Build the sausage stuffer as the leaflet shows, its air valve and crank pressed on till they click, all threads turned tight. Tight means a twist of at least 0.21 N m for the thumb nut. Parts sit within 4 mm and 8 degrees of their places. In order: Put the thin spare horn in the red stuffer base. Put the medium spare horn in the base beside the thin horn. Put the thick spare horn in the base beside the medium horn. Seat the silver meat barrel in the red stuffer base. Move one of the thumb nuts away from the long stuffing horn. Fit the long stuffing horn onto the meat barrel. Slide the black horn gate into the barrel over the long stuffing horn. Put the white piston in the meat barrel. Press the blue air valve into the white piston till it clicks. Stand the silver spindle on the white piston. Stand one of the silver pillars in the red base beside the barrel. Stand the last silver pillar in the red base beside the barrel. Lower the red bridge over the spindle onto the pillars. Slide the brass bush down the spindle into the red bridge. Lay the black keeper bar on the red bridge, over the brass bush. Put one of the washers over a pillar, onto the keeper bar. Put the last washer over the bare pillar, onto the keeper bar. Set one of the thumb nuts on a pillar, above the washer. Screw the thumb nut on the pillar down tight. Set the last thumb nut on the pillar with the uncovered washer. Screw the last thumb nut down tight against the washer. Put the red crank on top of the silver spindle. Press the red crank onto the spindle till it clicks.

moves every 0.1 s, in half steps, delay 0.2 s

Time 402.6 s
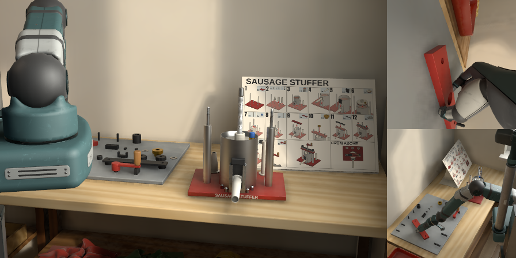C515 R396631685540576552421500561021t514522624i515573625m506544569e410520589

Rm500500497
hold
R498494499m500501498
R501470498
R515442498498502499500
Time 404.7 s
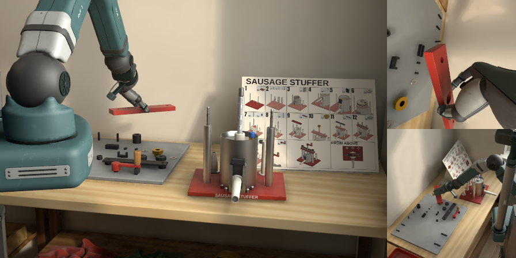C515 R459594671556576533448501586021t516523624i517573625m506545563e437487569

R597452444498518499500
R596450442500518500500
R592450439500520500500
R589450435500520500500
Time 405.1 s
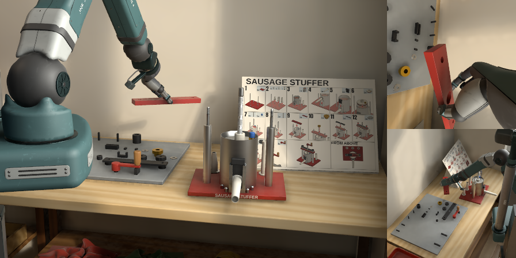C515 R481583660560576524461502592021t517523624i517573625m506545563e443480560

R586450430498518499500
R585448428499518497500
R584450425498520499500
R580450424500520500500
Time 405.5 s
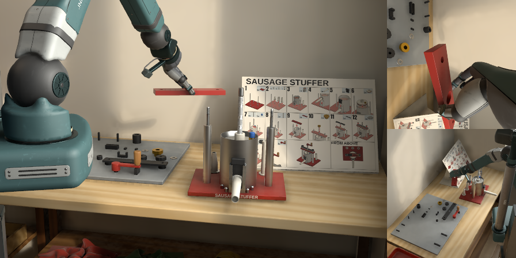C515 R498573647563576516474502597021t517523624i517573625m506545563e446474550

R577448421500520500500
R574448418498520499500
R570448415498520499500
R566454414498520499500
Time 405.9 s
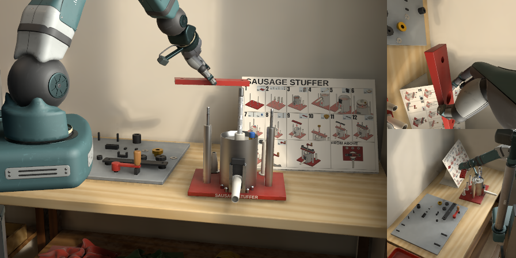C515 R514563631564576507487502599021t517523624i517573625m506545563e446469539

R563468413500520500500
R550494427501516498500
R528528456
R512538483498504499500
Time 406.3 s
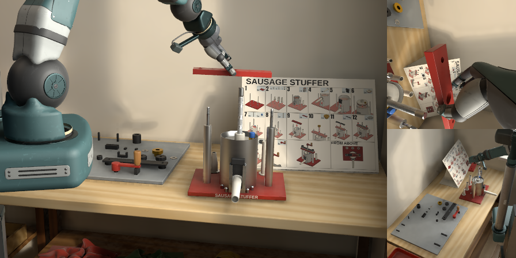C515 R525555616565576499499502600021t517523624i517573625m506545563e445466530

R504524495
hold
hold
hold
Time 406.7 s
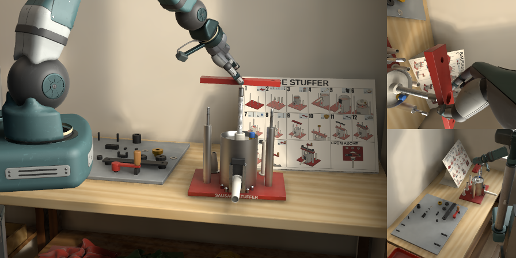C515 R530560609565576495505503600021t517523624i517573625m506545563e447467530

R503506497501500496500t501531490
R504512493502500494500
R502518492502500494500
R501522498
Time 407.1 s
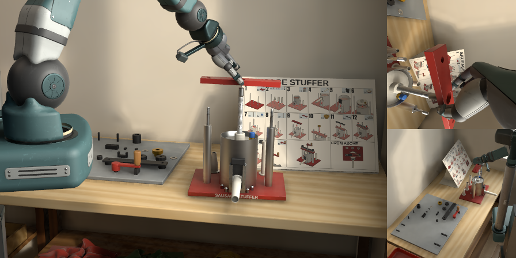C515 R530560608565576495505503600021t517523624i517573625m506545563e447467530

R497532501
R497544501500500500500
R497548501
R497544501
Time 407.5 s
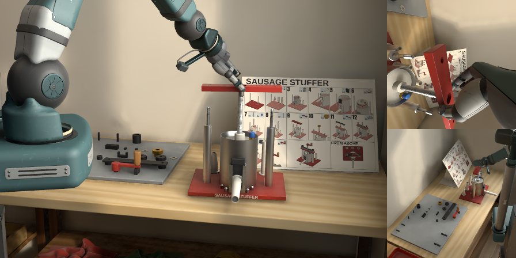C515 R531565608567574496505501600021t516523624i517573625m506545563e449468532

R498526499
hold
R498498499
hold
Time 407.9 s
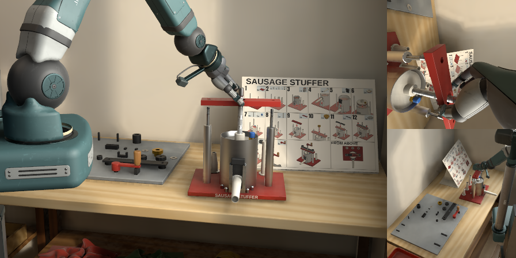C515 R531574608567574496505501600021t516523624i517573625m506545563e453470536

hold
R498504499502502501500
R498508499503504503500
R498514499
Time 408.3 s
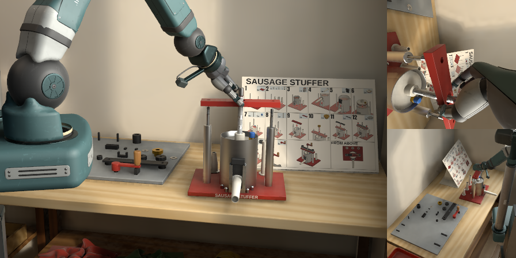C515 R530574608567574496505501600021t516523624i517573625m506545563e453470536

R500514500
R498510499
hold
R498498499
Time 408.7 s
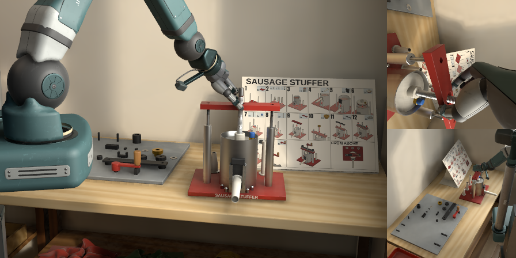C515 R530577608566575496506500600021t516523624i517573625m506545563e454471538

hold
R500502500
R500520500
R500534500
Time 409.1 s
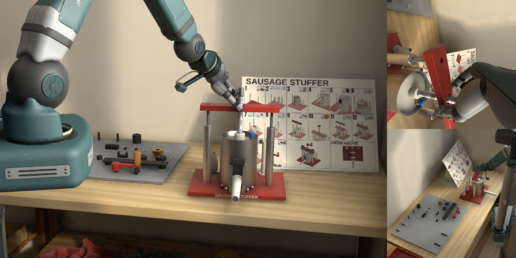C515 R530577608566575496506500600021t516523624i517573625m506545563e454471538

R500530500
hold
hold
hold
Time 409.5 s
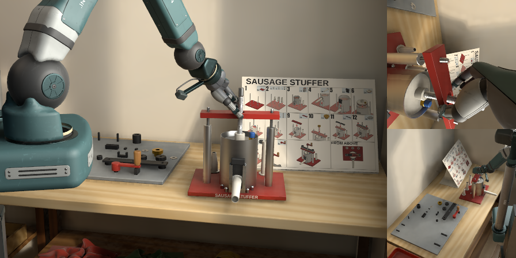C515 R530583608566575496506500600021t516523624i517573625m506545563e457473540

R498498499
hold
R498506499
R496522501
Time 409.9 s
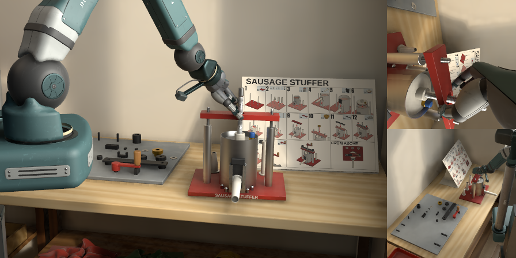C515 R530583608566575496506500600021t516523624i517573625m506545563e457473540

R496530501
R498526499
R498516499t504531490
hold
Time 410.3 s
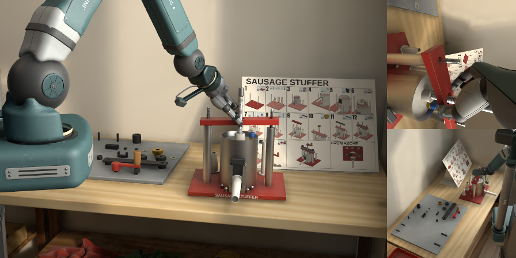C515 R530587608566575496506500600021t515523624i517573625m506545563e458475542

R497502501
R497502501500500500500
hold
R498502499t502516496i501485496
Rt501500500i501500500
R497502501t500498500i500502500
R498502499t500496500i500504500
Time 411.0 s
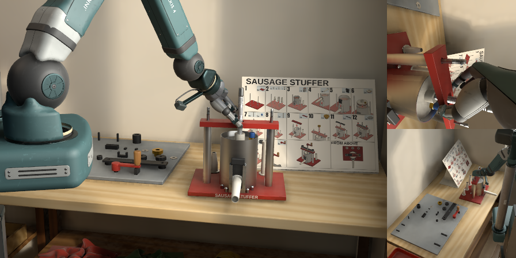C515 R530589608566575496506499600021t515522624i516574625m506545563e460476543

Rt501489499i500509500m500499503
Rt500489499i499509500m500500506
Rt500493500i499504500m500500506
Rt500499500i499499500m500500506
